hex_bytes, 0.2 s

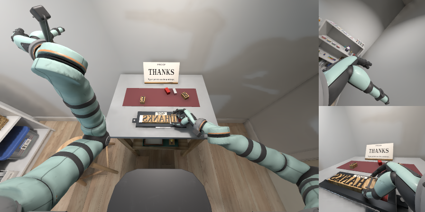R 69 465 241, -80 60 9, 0 -15 99, 22, tips 12 16 104, 13 63 105, 6 38 53. L -334 131 344, -21 3 98, 98 0 21, 81, tips 13 10 103, 18 -89 104, 3 -89 105. Base. Head 0 45. Camera 501, 0 83 56, 100 0 0

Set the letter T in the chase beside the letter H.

7FC7DA80A8277E782DEC3800800800800800800800800800800800800800800800000800800800800800800800800800800800800800800
